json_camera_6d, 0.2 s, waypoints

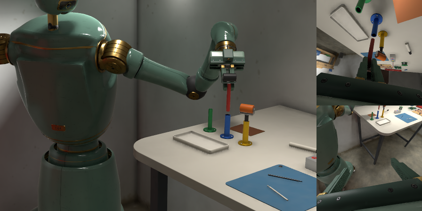R -542 -114 1680, 80 56 20, 22 4 -97, 110. L 222 -61 1662, 0 87 -50, 100 1 1, 11. Camera 561, 1 -96 -27
{"right": {"position": [-0.542, -0.114, 1.680], "rotation": [0.552, -0.829, 0.094, 0.222, 0.037, -0.974], "gripper": 0.110}, "left": {"position": [0.222, -0.061, 1.662], "rotation": [-0.014, 0.498, 0.867, 1.000, 0.006, 0.012], "gripper": 0.011}}

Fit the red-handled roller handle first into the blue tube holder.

{"right": {"position": [-0.541, -0.114, 1.680], "rotation": [0.552, -0.829, 0.095, 0.222, 0.036, -0.974], "gripper": 0.110}, "left": {"position": [0.222, -0.056, 1.666], "rotation": [-0.014, 0.499, 0.867, 1.000, 0.006, 0.012], "gripper": 0.000}}
